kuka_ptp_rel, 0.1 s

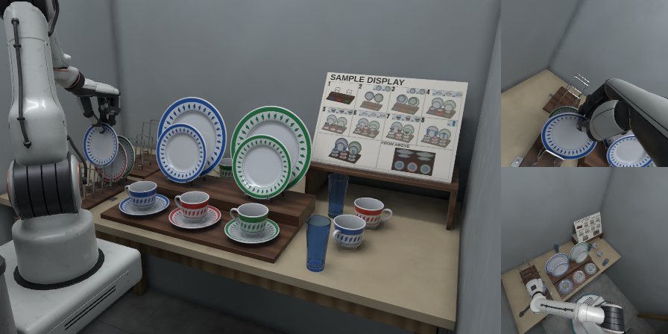R joints -44 11 110 -72 43 77, 587 356 981, 20 0 -98, 98 0 20, 0, tips 22 58 176, 34 75 178, 9 76 177, -14 60 80, -31 59 72. Torso joints 454. Base. Camera -469 -672 1367, 85 40 -35, 43 -90 1

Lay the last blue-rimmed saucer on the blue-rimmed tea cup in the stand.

PTP_REL {A1 0.37, A2 -0.44, A3 -1.47, A4 2.76, A5 0.87, A6 -5.19}
GRIP(0.4)
